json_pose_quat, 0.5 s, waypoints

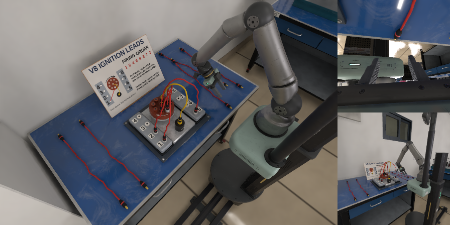R 334 10 913, -69 -20 -70, 31 -95 -3, 56. Base. Camera 12 725 1768, 41 -39 -82, -69 -72 0
{"arm": {"position": [0.334, 0.010, 0.913], "rotation": [0.046, 0.909, 0.152, -0.386], "gripper": 0.056}, "base": [0.000, 0.000, 0.000]}

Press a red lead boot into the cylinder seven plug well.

{"arm": {"position": [0.305, -0.021, 0.866], "rotation": [-0.014, 0.887, -0.025, -0.461]}}
